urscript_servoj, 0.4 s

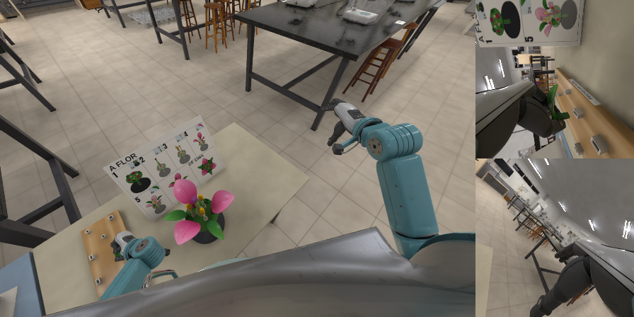R joints -7 27 20 131 20 -62 13, 442 -400 1146, 47 -9 -88, 87 -15 48, 96, tips 15 -12 123, 21 106 124, 4 106 125. L joints -8 18 -28 85 130 81 -129, 285 381 835, -25 70 -67, -92 -38 -6, 3, tips 15 -34 124, 16 -60 125, 7 -44 67. Torso joints 489. Base. Head -13 53. Camera 95 -17 1537, 58 -13 -80, -23 -97 0
servoj([-0.1177, 0.4670, 0.3414, 2.2827, 0.3459, -1.0862, 0.2319]) # right
rq_move(0) # right
set_thumb([0.015, -0.012, 0.123]) # right
set_index([0.021, 0.106, 0.124]) # right
set_middle([0.004, 0.106, 0.125]) # right
servoj([-0.1389, 0.3082, -0.4825, 1.4868, 2.2746, 1.4184, -2.2512]) # left
rq_move(247) # left
set_thumb([0.015, -0.034, 0.124]) # left
set_index([0.016, -0.060, 0.125]) # left
set_middle([0.007, -0.044, 0.067]) # left
set_torso([0.489])
set_base([0.000, 0.000, 0.0000])
set_head([-0.2283, 0.9318])

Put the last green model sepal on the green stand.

servoj([-0.1168, 0.4674, 0.3412, 2.2833, 0.3458, -1.0878, 0.2323]) # right
servoj([-0.2055, 0.3998, -0.4370, 1.9324, 2.3434, 1.6478, -2.5258]) # left
rq_move(255) # left
set_thumb([0.017, -0.046, 0.120]) # left
set_index([0.018, -0.049, 0.121]) # left
set_middle([0.007, -0.044, 0.064]) # left
set_base([0.000, 0.000, 0.0001])
